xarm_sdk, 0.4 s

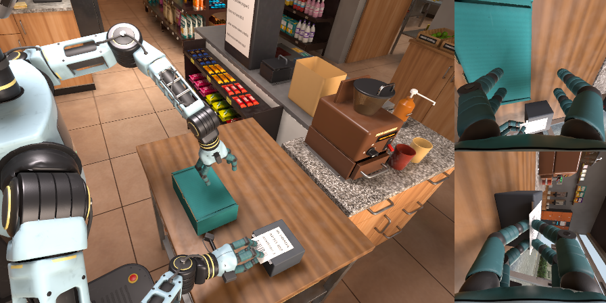R 455 -330 75, 96 -12 -25, 25 -3 97, 0, tips 19 -6 131, 19 9 132, -19 10 132, -19 -7 131. L 491 -70 151, 25 -2 -97, 96 -8 25, 82, tips 18 49 131, 19 -49 131, -19 -49 131, -19 49 131. Base. Camera 145 -584 792, 44 60 -66, 84 -54 6
right.set_servo_cartesian([454.7, -330.2, 74.6, 104.8, 0.1, 82.8])
right.set_gripper_position(0)
right.move_thumb(18.6, -6.5, 131.1)
right.move_index(18.6, 9.4, 131.9)
right.move_middle(-18.6, 9.6, 131.9)
right.move_ring(-18.6, -7.4, 131.3)
left.set_servo_cartesian([491.0, -69.8, 151.0, 165.4, 0.0, 85.5])
left.set_gripper_position(627)
left.move_thumb(18.5, 49.3, 130.7)
left.move_index(18.6, -49.2, 131.2)
left.move_middle(-18.6, -49.1, 131.1)
left.move_ring(-18.6, 49.1, 130.9)
base.move(0.0, 0.0, 0.0)

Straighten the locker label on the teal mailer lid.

right.set_servo_cartesian([454.9, -330.0, 73.6, 104.9, 0.1, 82.8])
right.set_gripper_position(2)
right.move_thumb(18.6, 0.1, 126.9)
right.move_index(18.6, -4.0, 125.1)
right.move_middle(-18.6, -6.0, 124.8)
right.move_ring(-18.6, 4.8, 125.1)
left.set_servo_cartesian([555.0, -68.6, 160.9, 158.2, 0.1, 85.5])
left.set_gripper_position(629)
left.move_thumb(18.5, 49.4, 130.6)
left.move_index(18.6, -49.6, 131.2)
left.move_middle(-18.6, -49.5, 130.9)
left.move_ring(-18.6, 49.6, 130.9)
base.move(0.1, 0.1, 0.0)
